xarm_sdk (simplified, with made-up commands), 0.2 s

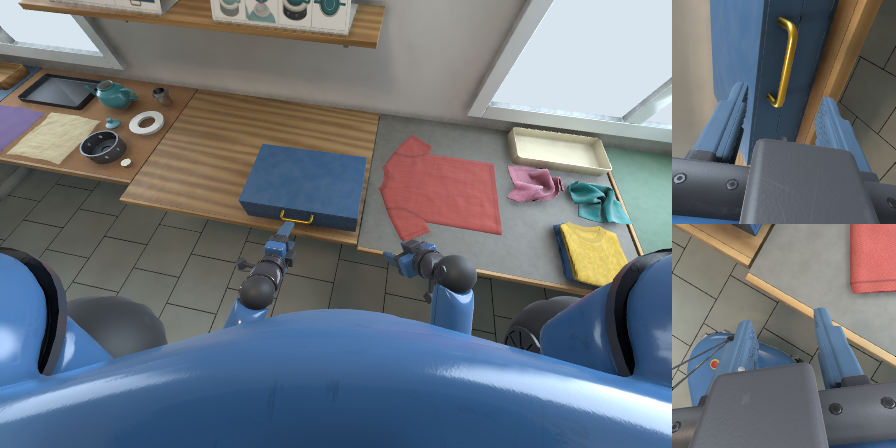R 337 -172 131, 51 28 -81, 47 -88 0, 50. L 392 142 123, 85 -15 -50, -49 9 -87, 60. Base. Head 0 63. Camera 93 0 783, 45 0 -89, 0 -100 0
right.set_servo_cartesian([337.0, -171.9, 131.4, -179.8, -35.6, 28.1])
right.set_gripper_position(452)
left.set_servo_cartesian([391.8, 141.7, 123.0, -120.0, 0.3, -99.8])
left.set_gripper_position(541)
base.move(0.0, 0.0, 0.0)
head.move(0.1, 63.0)

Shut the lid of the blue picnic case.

finish()
